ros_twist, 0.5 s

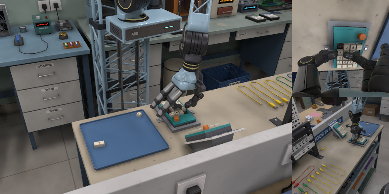R 615 -82 41, -2 -8 -100, -15 -98 8, 14, tips 0 -20 158, 30 119 161, 0 17 160, -30 120 161. Camera 1317 -691 686, -71 44 -55, 52 86 1

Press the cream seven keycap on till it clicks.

twist: {linear: {x: -0.001, y: -0.006, z: 0.012}, angular: {x: 0.00, y: 0.00, z: 0.00}}
gripper: {position: 0.016}
thumb: {thumb_x: 0.000, thumb_y: 0.000, thumb_z: 0.000}
index: {index_x: 0.000, index_y: 0.000, index_z: 0.000}
middle: {middle_x: 0.000, middle_y: 0.002, middle_z: 0.000}
ring: {ring_x: 0.000, ring_y: 0.000, ring_z: 0.000}
